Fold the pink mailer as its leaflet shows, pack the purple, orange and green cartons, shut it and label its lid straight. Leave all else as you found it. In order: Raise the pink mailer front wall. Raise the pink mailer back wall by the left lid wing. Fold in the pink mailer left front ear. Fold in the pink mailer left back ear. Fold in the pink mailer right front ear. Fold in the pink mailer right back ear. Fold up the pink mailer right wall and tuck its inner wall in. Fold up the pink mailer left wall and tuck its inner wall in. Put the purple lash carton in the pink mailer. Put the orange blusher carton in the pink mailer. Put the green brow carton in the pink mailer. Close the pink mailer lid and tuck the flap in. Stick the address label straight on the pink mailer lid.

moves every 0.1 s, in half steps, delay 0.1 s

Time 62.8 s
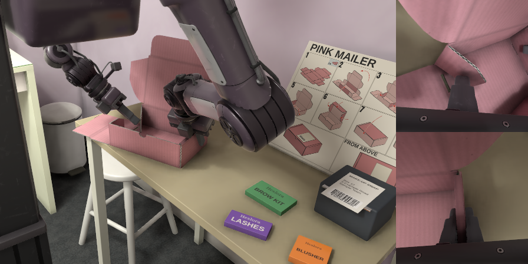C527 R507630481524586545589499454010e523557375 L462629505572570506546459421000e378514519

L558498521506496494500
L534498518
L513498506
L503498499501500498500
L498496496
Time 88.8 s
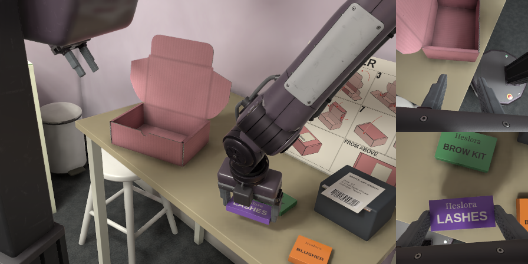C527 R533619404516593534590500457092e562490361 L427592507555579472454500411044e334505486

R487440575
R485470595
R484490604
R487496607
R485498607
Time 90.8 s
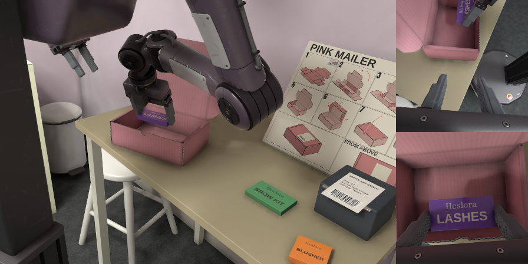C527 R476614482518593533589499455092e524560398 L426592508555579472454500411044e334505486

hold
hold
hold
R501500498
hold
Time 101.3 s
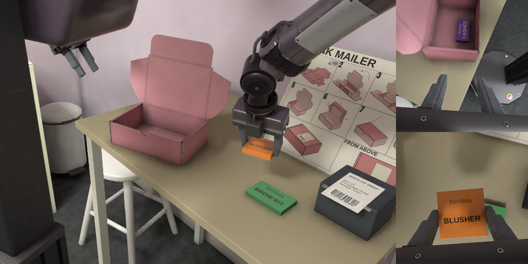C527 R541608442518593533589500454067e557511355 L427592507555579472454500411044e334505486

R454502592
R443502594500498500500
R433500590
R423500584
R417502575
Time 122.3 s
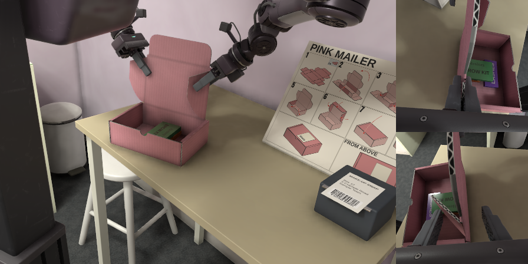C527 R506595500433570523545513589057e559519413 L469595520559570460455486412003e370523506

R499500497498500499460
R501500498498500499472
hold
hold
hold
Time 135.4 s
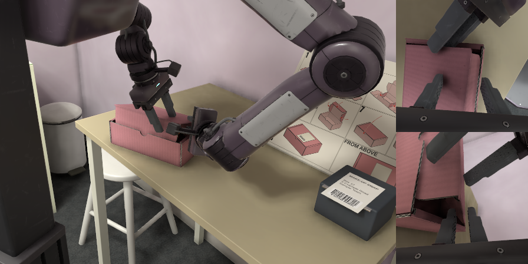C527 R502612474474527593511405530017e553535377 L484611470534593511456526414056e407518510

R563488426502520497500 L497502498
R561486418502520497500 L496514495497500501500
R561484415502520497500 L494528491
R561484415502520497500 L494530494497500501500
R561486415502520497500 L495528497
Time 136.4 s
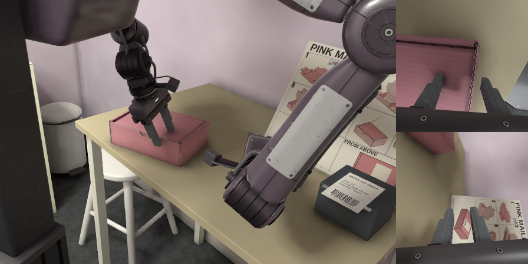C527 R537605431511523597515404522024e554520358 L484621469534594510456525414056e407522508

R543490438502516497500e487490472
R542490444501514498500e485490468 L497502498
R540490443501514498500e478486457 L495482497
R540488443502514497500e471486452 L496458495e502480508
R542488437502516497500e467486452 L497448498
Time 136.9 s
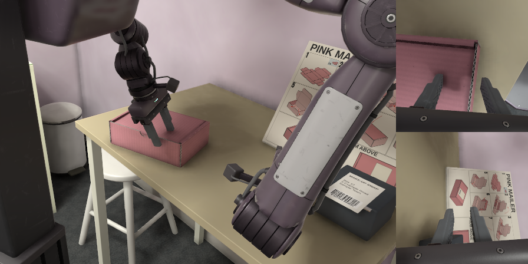C527 R550602414525522594516403518024e550517348 L483620468534594510456525414056e407522508

R548486427502518497500e463484451 L495468497
R553486420502518497500e460484452
R548486431502516497500e467488464
R535490451501514498500e474492474
R518494476e485496486
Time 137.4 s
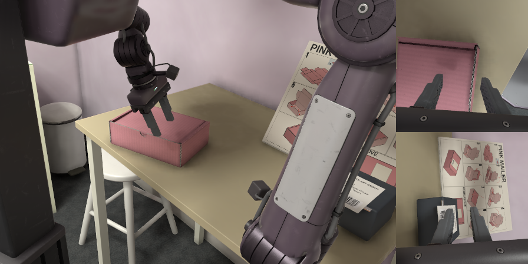C527 R563599395539519590516402514024e541513336 L483613468534594509456525414056e407519509

hold
L497498501
hold
hold
hold
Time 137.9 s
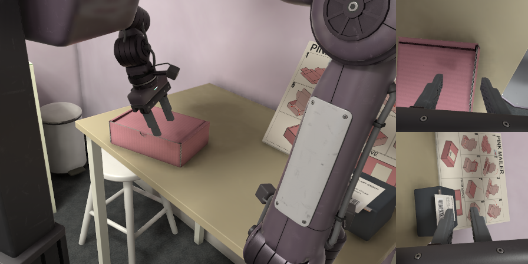C527 R566598392542519589516402514024e539512335 L483613468534594509456524414056e407519509

R497496501
L497498498
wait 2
R498500499 L495498504499500502460
R502516504 L492488523496500502460
R507534512 L487476549491502503460
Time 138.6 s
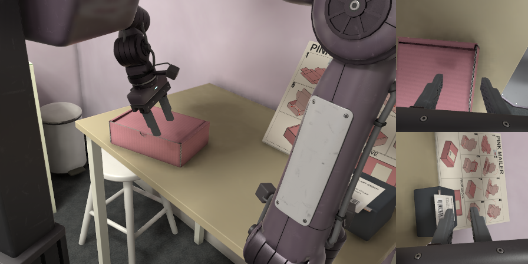C527 R566599392542519589516402514024e538513334 L483612469533594508456523413056e405518510

R514548519 L480464573486502507460
R519558522 L475458589485502509464
R524556525 L476454594482504510500e454452515
R526546529498498499500 L477454593482504510500e466452511
R529530529 L481462576486502507500e478462507
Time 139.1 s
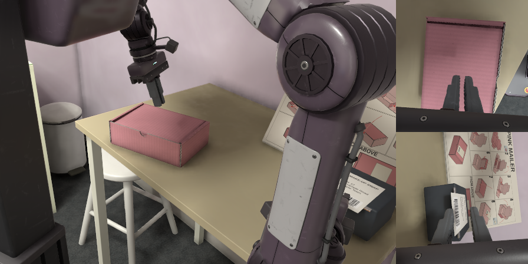C527 R571611397542519589516402513024e533525335 L478603488527596496453510412000e394508514

R530514527500500500476 L484472554489502505500
R521504519 L489484528
R512498510 L496494507499500502500
hold
R499498502
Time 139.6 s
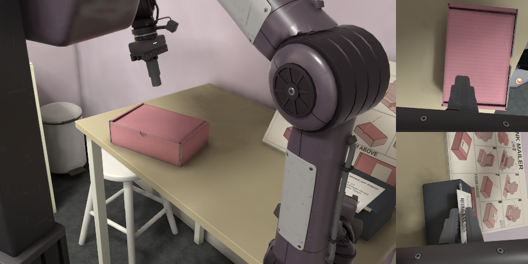C527 R578615404542518589515402513001e533530339 L476597501522597488451500413000e391502515

hold
hold
hold
L497500501
R498502499
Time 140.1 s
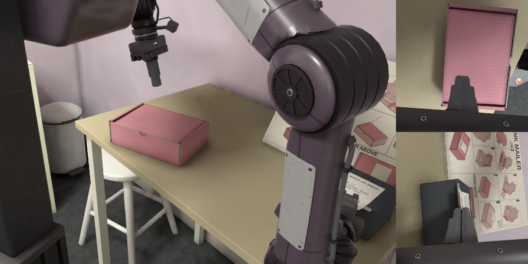C527 R578615404542518589514402513000e533530339 L476597501522597488452500413000e391502515

R498494499498498503500
R497482498498496503500
R493458496499494502500
R490440493500492500500
R482432498500490500500
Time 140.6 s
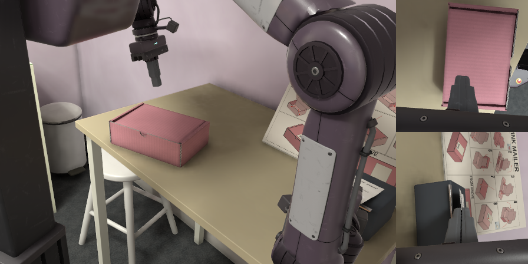C527 R578609403539519590515402515000e536524338 L476597501522597488452500413000e391502515

R474436507500490500500
R451452530500490500500
R430470552501490498500
R420486563501492498500
R418494566503492499500
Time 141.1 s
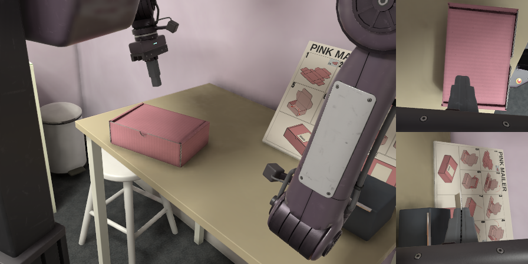C527 R563597413531520593513402516000e547510341 L476597501522597488452500413000e391502515

R416498566502490501500
R416498566500490500500
R416498566500490500500
R416500566500490500500
R417500568500490500500
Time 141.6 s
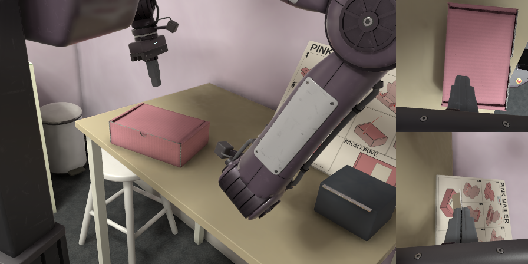C527 R543597430524519595512402516000e545514341 L475597501522597488452500413000e391502515

R417498568500490500500
R417498565500492500500
R417500565500492500500
R417500565500490500500
R417500565500490500500
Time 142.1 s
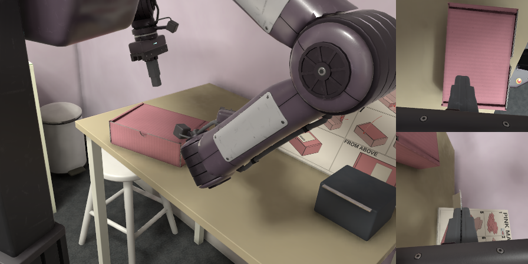C527 R519597450515519597511402517000e537529341 L475597501522597488452500413000e391502515

R418500559500492500500
R422500554500494500500
R426502547
R429502542
R431504539
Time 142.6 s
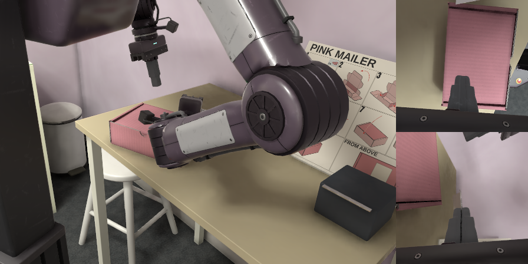C527 R500597464512519598510402517000e528541344 L475597501522597488452500413000e391502515

R431504539
R431504539
R434504535
R444502530e466530530
R459500523e476522525
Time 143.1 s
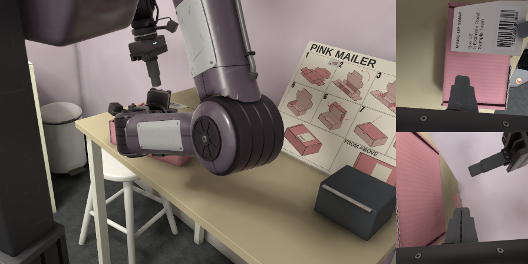C527 R482599475512519598510402517000e514553350 L475597501522597488452500413000e391502515

R479500510
R494500501
hold
hold
hold
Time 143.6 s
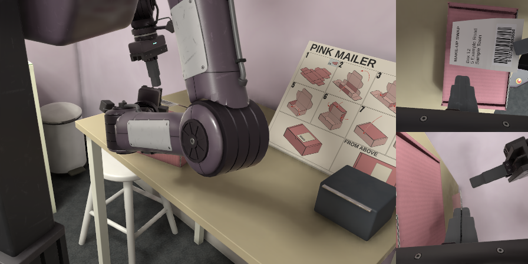C527 R478599477511519598510402518000e510556354 L475597501522597488452500413000e391502515

hold
hold
R502500497
hold
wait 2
R497512498
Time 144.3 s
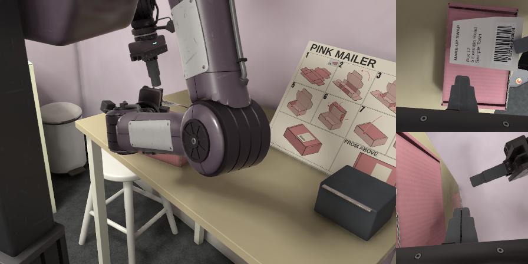C527 R479599477511519598510402518000e511555354 L475597501522597488452500413000e391502515

R492526497500498500500
R492534495
R493536493 L502500497
R494536494 L511510491
R496532492 L522522485501500498500
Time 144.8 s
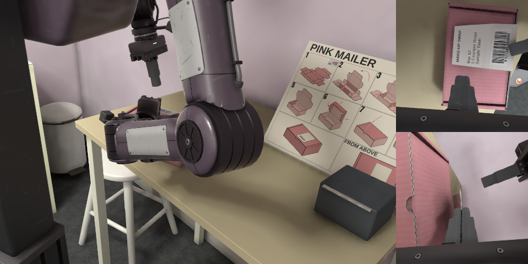C527 R477607476510519598510402518000e508557355 L476597501523597488452500412000e392503515

R497532491 L534534482504500498500
R496530492 L541540477504500498500
R497524493 L540546476504500498500
R499518494 L535550480504500498500
L523550487
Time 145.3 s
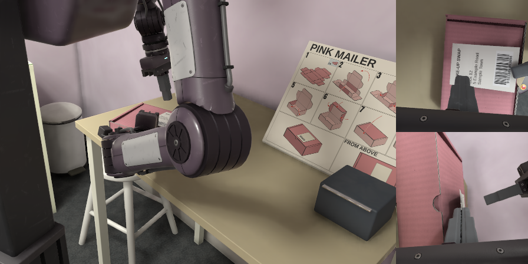C527 R477614475510519598510402518000e505558357 L485607496524597490451503413000e401509513

R497502498 L509548494
L501536498
L498524499e511510495
L498514499e508502498
L498512499
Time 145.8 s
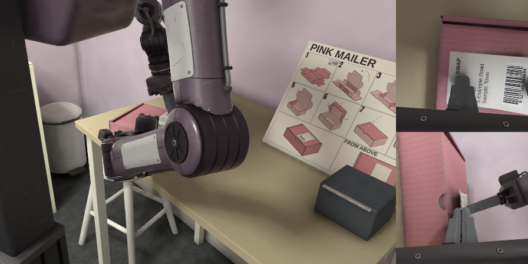C527 R477616475511519598510402518000e505559357 L488618495524597491451504413000e406515511

hold
L498512499
hold
hold
R498498499499500502510
hold
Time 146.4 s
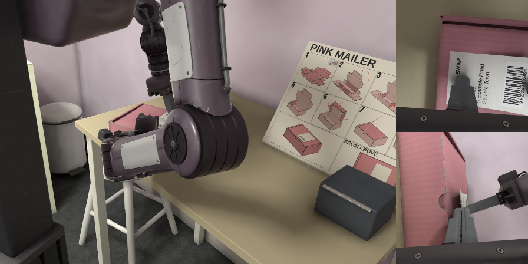C527 R477616475511519598510402518000e505559357 L488618495525596491451504413000e406515511

hold
hold
hold
hold
hold
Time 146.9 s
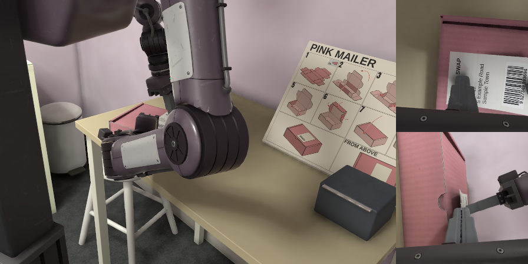C527 R477615475511519598510402518010e505559357 L488618495525597491451504413000e407515511

hold
R496502492
R489500483
R485500471 L498512496
R485496464
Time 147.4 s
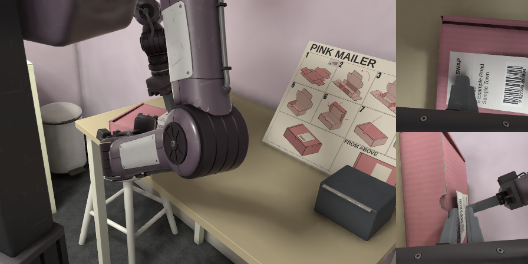C527 R475615473510519598510402518010e504558355 L488618495525596491451504413000e407515511

R501488451501500498530
R531478432
R563472426500500500500 L498506496
R585472436 L496494495
R593474446 L492484487500500500531
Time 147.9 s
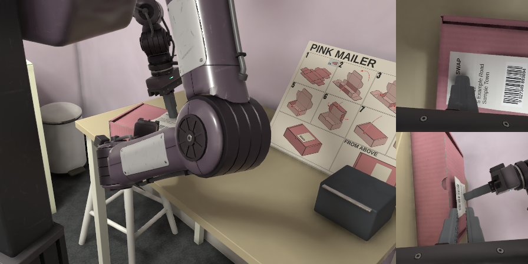C527 R480612458510519598510402519018e511550346 L488618495525596491452504413000e407515511

R595474447 L485476476
R582476451 L476480463500500500500
R564480461 L473490454
R540488476 L473502454
R515494491 L475512462
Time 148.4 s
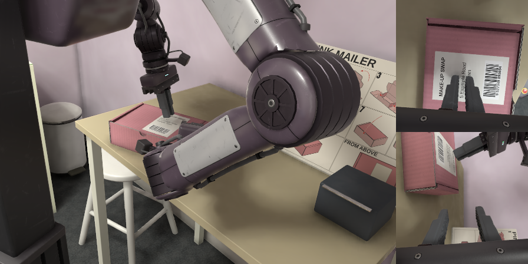C527 R505605444510520598510402519040e530533339 L484614486524597491451504413023e402515512

R503498499 L483518475
L492522487
L497520498
L498514499
L498512499
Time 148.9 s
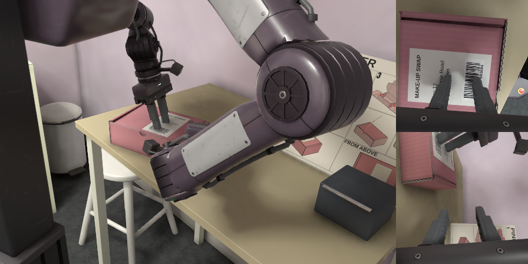C527 R506604444510519598510402518040e530533339 L481618482524597491451504413031e401517511

hold
hold
hold
hold
L501494506498500499500e501490503
L504474512498500496500
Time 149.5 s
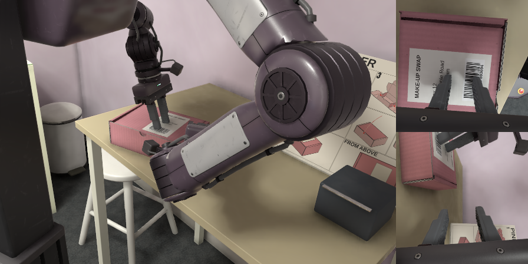C527 R506605444510519598510402518040e530533339 L481618482524597490451503413031e401517511

L505450518497500493500
L491436521496500495514
L460438529494500494500
L430448538494500494500
L409458540494500494500e391464498
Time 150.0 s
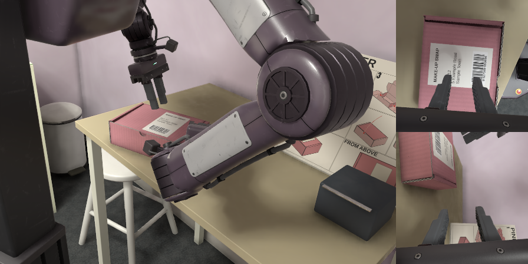C527 R506605444510519598510402518040e530533339 L474604489529595486452502412031e387508514

L403466539494500494500e386464487
L401470538494500494500e387466476
L399470537496500495500e393468466
L401468538496500495500
L405470535494502494500
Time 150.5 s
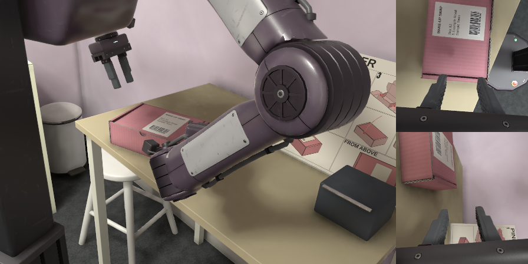C527 R506604444510519598510402518040e530533339 L447595501535592482452501412045e356499506

L420476531
L440482523497500498500
L469490511
hold
L501500498500500500500
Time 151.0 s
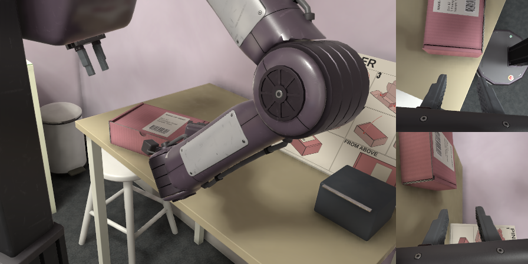C527 R506604444510519598510402518040e530533339 L434591506537591480451500413045e344497498

hold
hold
L499498497
hold
hold
hold
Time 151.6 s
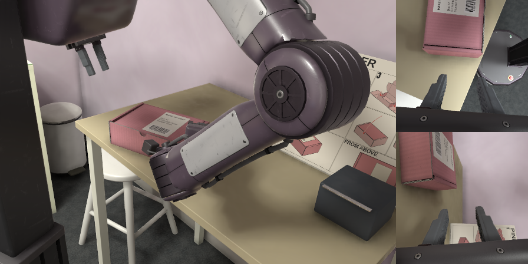C527 R506604444510519598510402518040e530533339 L434591506537591480452500413045e344497498

hold
hold
hold
hold
hold
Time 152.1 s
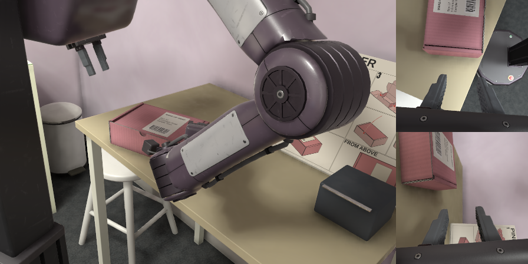C527 R506605444510519598510402518040e530533339 L434591506537591480452500413045e344497498

hold
hold
hold
hold
hold
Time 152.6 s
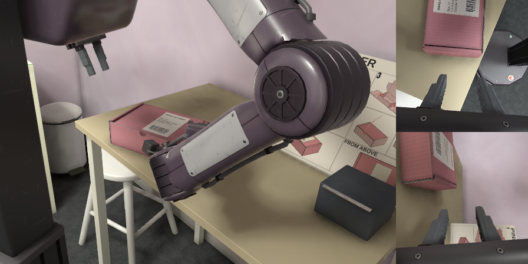C527 R506604444510519598510402518040e530533339 L434591506537591480452500413045e344497498

done
